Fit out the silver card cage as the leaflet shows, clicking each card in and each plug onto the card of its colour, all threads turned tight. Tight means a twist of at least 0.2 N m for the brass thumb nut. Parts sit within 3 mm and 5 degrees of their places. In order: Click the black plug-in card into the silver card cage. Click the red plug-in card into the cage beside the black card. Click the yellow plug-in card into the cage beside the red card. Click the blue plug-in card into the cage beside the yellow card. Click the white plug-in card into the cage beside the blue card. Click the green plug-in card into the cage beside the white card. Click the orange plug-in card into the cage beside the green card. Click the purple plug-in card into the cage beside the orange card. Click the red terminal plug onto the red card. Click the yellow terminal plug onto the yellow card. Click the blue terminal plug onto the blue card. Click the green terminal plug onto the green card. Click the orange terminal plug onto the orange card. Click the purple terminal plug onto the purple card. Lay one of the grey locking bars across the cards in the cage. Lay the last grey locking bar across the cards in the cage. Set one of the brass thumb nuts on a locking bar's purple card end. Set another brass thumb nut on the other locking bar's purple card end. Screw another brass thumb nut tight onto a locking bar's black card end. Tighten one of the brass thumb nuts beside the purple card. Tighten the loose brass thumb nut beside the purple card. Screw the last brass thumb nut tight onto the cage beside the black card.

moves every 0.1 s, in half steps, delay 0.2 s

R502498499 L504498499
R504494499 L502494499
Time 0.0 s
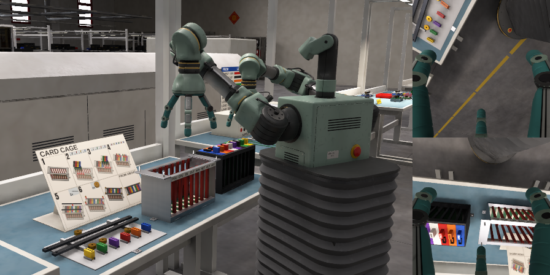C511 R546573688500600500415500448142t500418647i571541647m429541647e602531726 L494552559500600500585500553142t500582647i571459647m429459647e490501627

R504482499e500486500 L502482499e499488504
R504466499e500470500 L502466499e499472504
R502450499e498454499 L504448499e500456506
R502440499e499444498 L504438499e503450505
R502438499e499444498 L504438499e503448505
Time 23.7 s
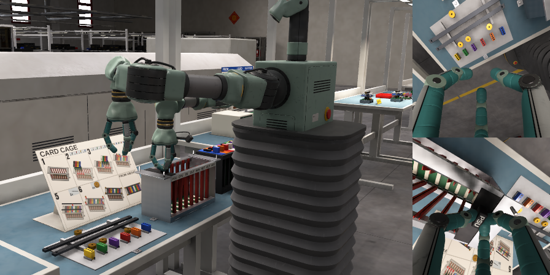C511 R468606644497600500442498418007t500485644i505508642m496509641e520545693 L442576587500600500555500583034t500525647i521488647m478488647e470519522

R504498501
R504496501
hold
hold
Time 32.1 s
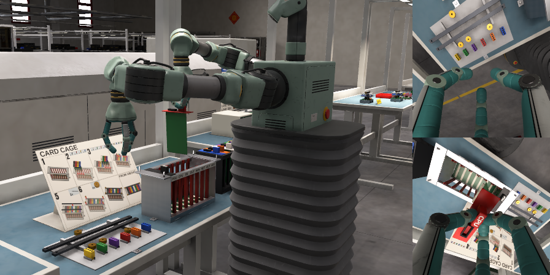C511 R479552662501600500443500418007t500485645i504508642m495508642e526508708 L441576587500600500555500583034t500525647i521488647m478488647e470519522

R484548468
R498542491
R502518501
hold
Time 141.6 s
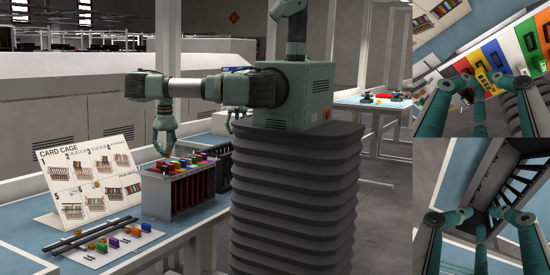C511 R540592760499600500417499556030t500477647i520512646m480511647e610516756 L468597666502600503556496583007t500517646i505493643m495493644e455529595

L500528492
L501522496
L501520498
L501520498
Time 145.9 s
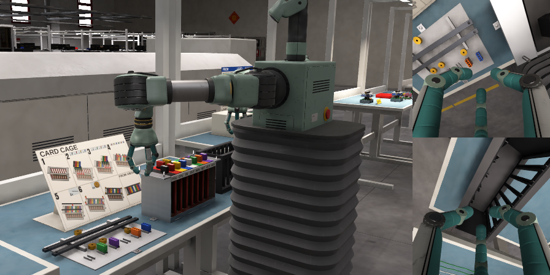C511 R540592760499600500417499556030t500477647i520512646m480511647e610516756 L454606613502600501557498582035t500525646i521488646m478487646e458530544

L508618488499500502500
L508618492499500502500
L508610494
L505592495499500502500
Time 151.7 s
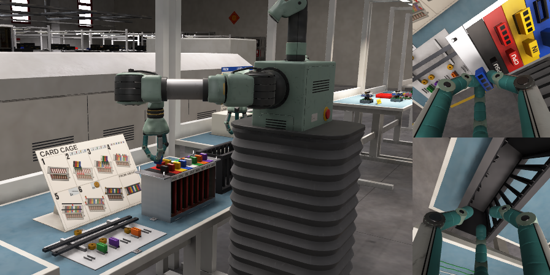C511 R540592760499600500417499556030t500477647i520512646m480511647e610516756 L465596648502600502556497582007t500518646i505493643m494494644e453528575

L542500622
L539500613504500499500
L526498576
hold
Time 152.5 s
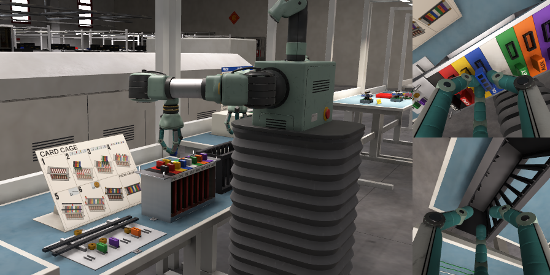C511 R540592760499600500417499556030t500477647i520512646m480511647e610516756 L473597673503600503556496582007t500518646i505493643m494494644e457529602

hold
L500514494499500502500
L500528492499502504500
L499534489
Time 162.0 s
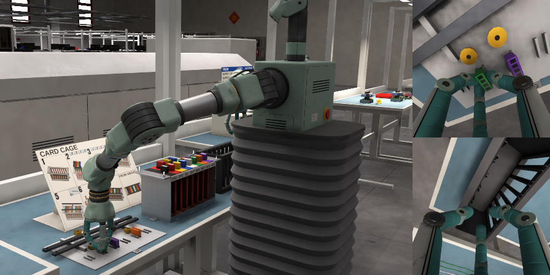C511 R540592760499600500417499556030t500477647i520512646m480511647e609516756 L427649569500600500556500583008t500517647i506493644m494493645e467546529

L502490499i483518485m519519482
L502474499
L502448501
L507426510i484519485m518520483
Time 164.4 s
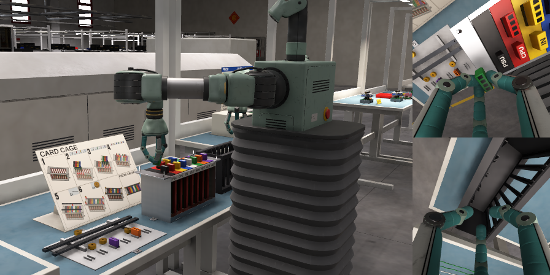C511 R540592760499600500417499556030t500477647i520512646m480511647e610516756 L464596641502600502556498583007t500516647i505493644m495493645e453527574

L549498614502500499500
L549498614
L549500614
L549500614
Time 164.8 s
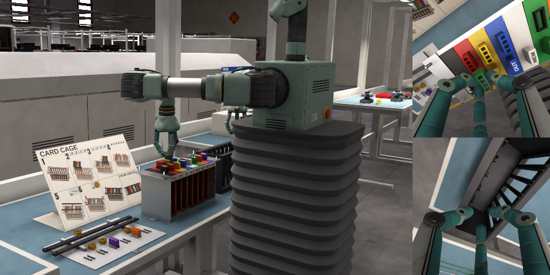C511 R540592761499600500417499556030t500477647i520512646m480511647e610516756 L473596663502600502556497583007t500516647i505493644m495493645e455528596

L549498614
L539498590
L524496548
L507498512504500501500
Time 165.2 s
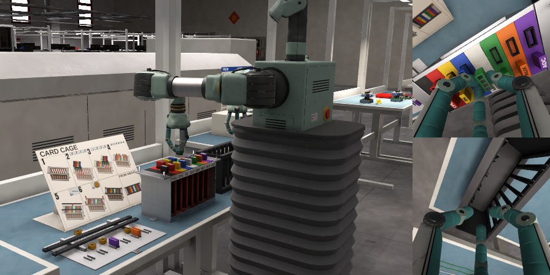C511 R540592761499600500417499557030t500477647i520512646m480511647e610516756 L483597686502600502556497583007t500516647i505493644m495493645e463529617

hold
hold
hold
hold
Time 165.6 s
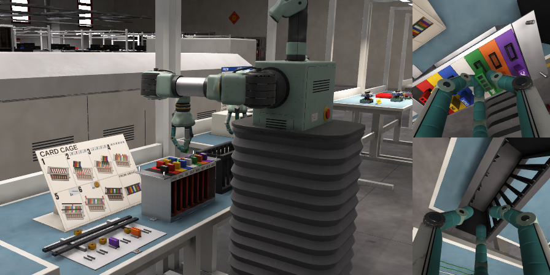C511 R540592760499600500417499556030t500477647i520512646m480511647e610516756 L483597688502600503556496583007t500516647i505493644m495493645e464529618

L502510494498500499500
L501524490
L501532490
L500528492
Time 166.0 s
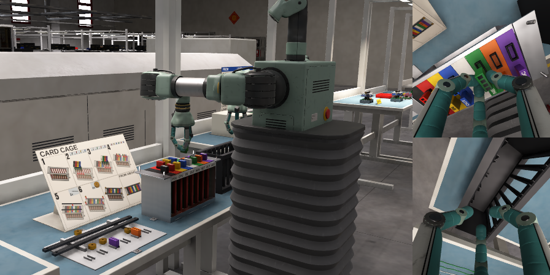C511 R541592761499600500417499557030t500477647i520512646m480511647e610516756 L483599688502600502556497583007t500516647i505493644m495493645e464530618

L501522496
L501518496
L501522498
L501528498
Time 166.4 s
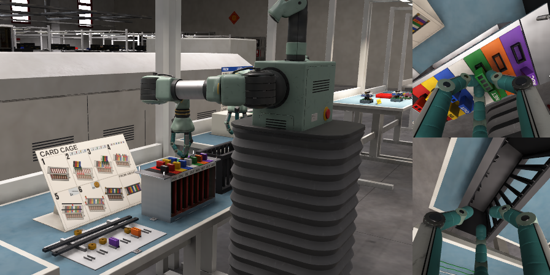C511 R540592760499600500417499556030t500477647i520512646m480511647e610516756 L483604687502600502556497583008t500516647i505492644m495492645e464533618

L501534498
L499540496
L499538496t500477487m521518482
L499530498
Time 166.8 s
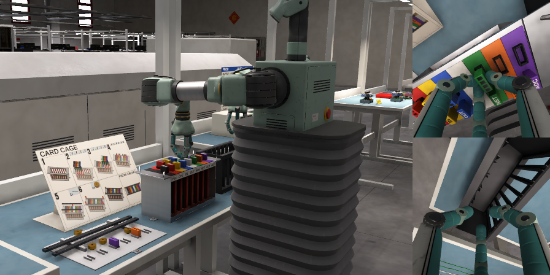C511 R541592760499600500417499556030t500477647i520512646m480511647e609516756 L484606687502600503556496583007t500515646i505491643m495492644e464535618

L499512496
L499498496
L501496496
Lm522518481
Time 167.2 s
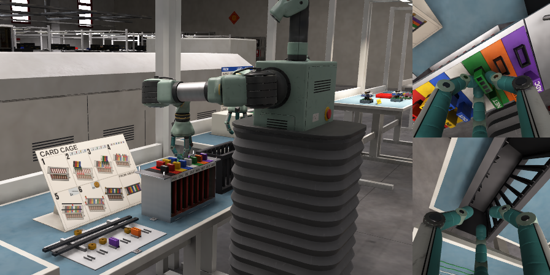C511 R541592760499600500417499556030t500477647i520512646m480511647e609516756 L483606688502600503556496582007t500515646i504491643m494492644e464535618

L501498496499500502500
hold
hold
L501504496t500472483i476520477m526520475
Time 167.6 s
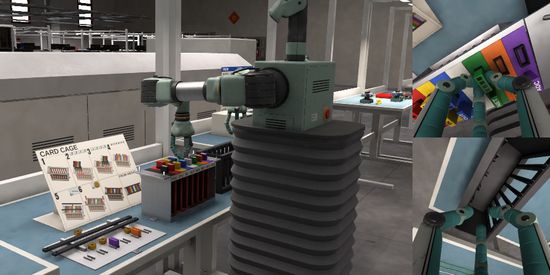C511 R540592760499600500417499557030t500477647i520512646m480511647e610516756 L483606688502600502556497582008t500515646i505492643m494492644e464534619

L501512498t500462470i465526457m537526455
L501522498t500460467i464527452m538527450
L501530496t500460467
L501536496
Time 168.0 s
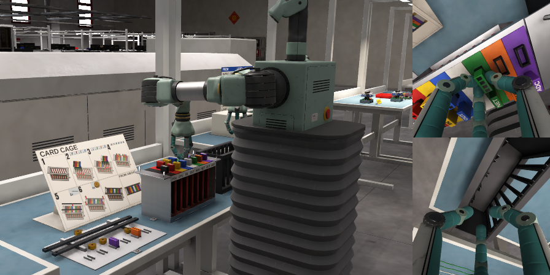C511 R541592760499600500417499556030t500477647i520512646m480511647e609516756 L483606688502600503556497583007t500514645i504491643m495491644e464535619

L499540496i464528453
L499542496
L499538496
L499520496
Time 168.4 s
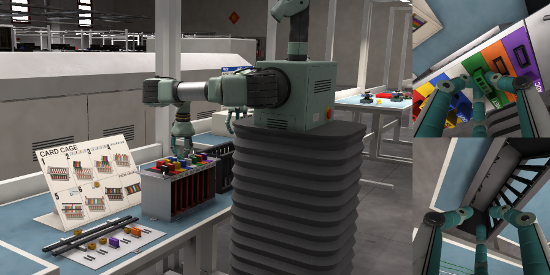C511 R541592760499600500417499556030t500477647i520512646m480511647e609516756 L484607688501600503556497582007t500514645i504491642m495491643e464535619

L499500496e501506502
L501496496
hold
hold
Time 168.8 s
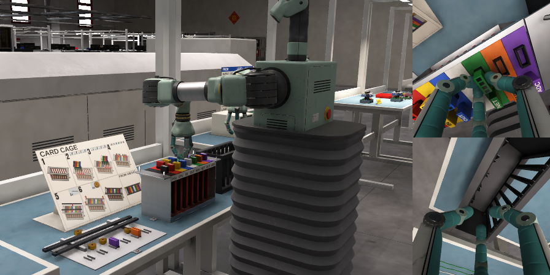C511 R540593761499600500417500556030t500477647i520512646m480511647e609516756 L483606688502600502557497582007t500514645i504491643m495491644e464535619

hold
hold
hold
hold
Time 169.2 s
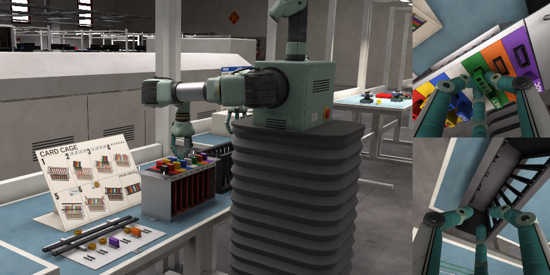C511 R540592761499600500418499557030t500477647i520512646m480511647e610516756 L484606688502600502557497582007t500514645i504491643m495491644e464535619

L500498494
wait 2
L500498494t500469478i469523467m532523465
Lt500488494i488509491m513510491
Lt500501500i500500501m500500501
L500498494t500502500i501499500m499499500
Lt500502500i502498500m498498500
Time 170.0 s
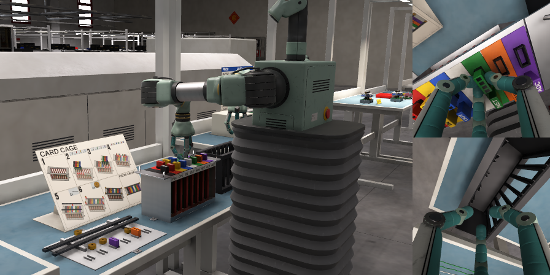C511 R541592760499600500417499557030t500477647i520512646m480511647e610516756 L483606687502600502556497582009t500516645i505491643m494491644e464535618

Lt500502499i502498499m497498499
Lt500508500i510497501m490497500
Lt500510500i512498502m489497501
Lt500507501i512499503m489498502
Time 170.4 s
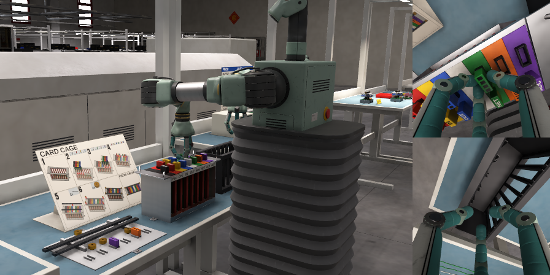C511 R540592760499600500417499556030t500477647i520512646m480511647e609516756 L483606687502600502556497583015t500519645i507489643m491489644e464535618

Lt500500501m488498503
L504492495i504500501m487497504
L506462493m485497504
L504432487m485497503
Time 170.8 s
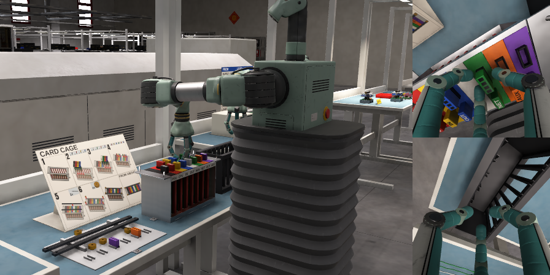C511 R540592761499600500417499556030t500477647i520512646m480511647e610516756 L483606688502600502557497582029t500526646i520488646m486489644e464535618

L488432461i501500500m492498502
L473458428m502500499
L460482399m505501499
L455492387m505501499
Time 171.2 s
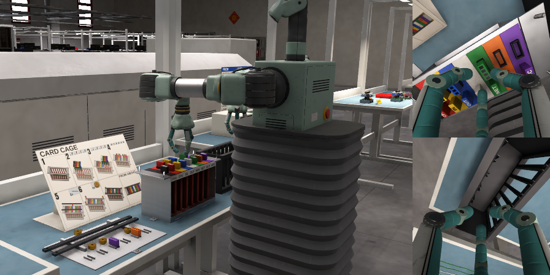C511 R541592760499600500418499557030t500477647i520512646m480511647e610516756 L482597683502600502556497582037t500525646i521488646m472487648e460528612

L454496385
L456498384498500499500
L456498384m501500500
L456498384498502501500
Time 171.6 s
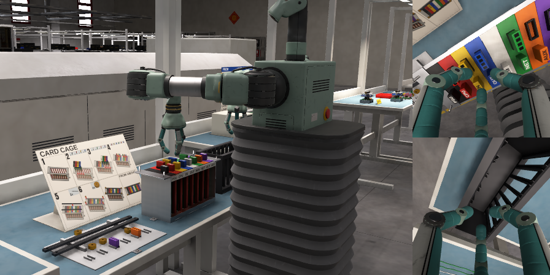C511 R540592760499600500417499556030t500477647i520512646m480511647e610516756 L472596661502600502556497583034t500525646i521488646m478488647e454527591

L454498385
L454498383
L454498383
L456500384
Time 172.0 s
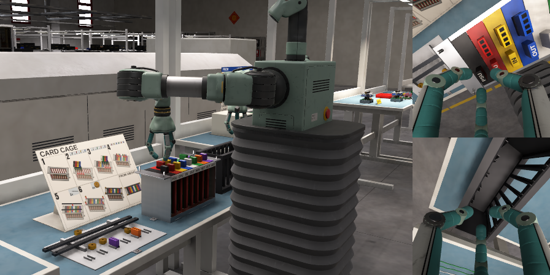C511 R541592760499600500418499557030t500477647i520512646m480511647e610516756 L465596642501600502557498582034t500525646i521488646m478488647e453525570

L457504388
L461512395498498501500
L466528407
L471544419
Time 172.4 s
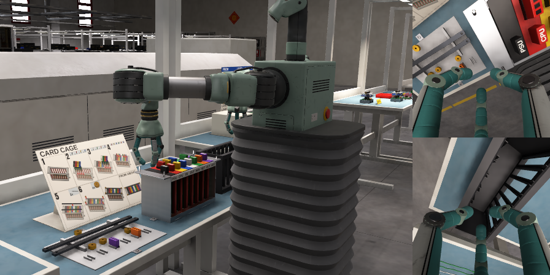C511 R540592760499600500417499556030t500477647i520512646m480511647e610516756 L455597619501600501557498582034t500525646i521488646m478488647e457525549

L475562433
L479576442
L488592455
L491604464
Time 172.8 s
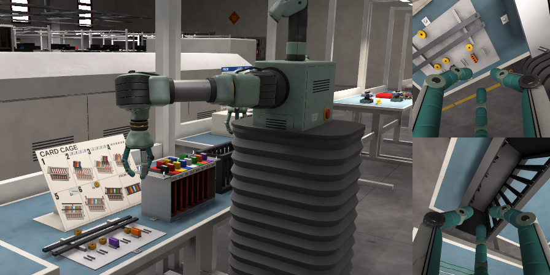C511 R540592760499600500417499556030t500477647i520512646m480511647e609516756 L450607606501600501556499583034t500525646i521488646m478488647e460529538

L496614472499500502500
L495614474
L497606481499502502500
L499590487
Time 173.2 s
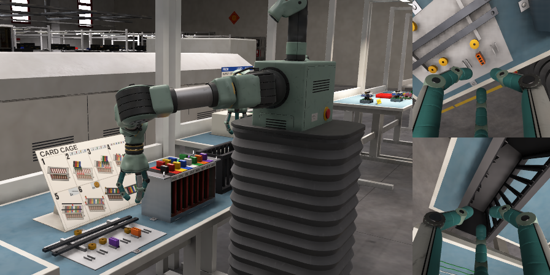C511 R540592760499600500417499556030t500477647i520512646m480511647e609516756 L449625601501600500556499583034t500525646i521488646m478488647e462539537

L502556494
hold
hold
hold
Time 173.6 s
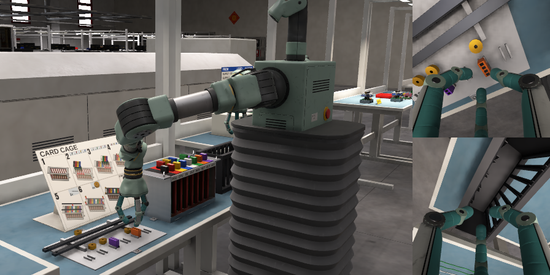C511 R540592760499600500417499556030t500477647i520512646m480511647e609516756 L448640599501600500557500582034t500525646i521488646m478488647e462545539

hold
hold
hold
L501498502
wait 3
